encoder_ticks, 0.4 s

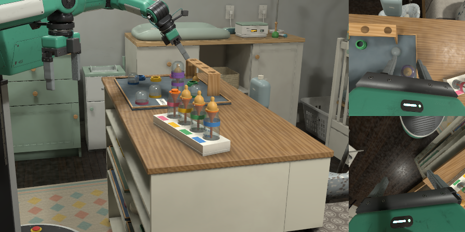R joints 90 64 -80 132 -83 98 -112, 421 -270 1097, 0 0 -100, 0 100 0, 110. L joints 71 94 -77 127 -123 69 66, 488 515 1042, 49 25 -84, 43 -90 -1, 56. Torso joints 690. Base. Camera 1116 -1316 1385, -33 90 -30, 94 35 1
3077,2781,1138,3545,1105,3158,769,110,2854,3113,1171,3492,643,2838,2803,56,690,0,0,2048

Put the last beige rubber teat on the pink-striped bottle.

3075,2781,1137,3544,1102,3157,769,110,2821,3225,1079,3439,552,2649,2804,56,691,0,0,2048
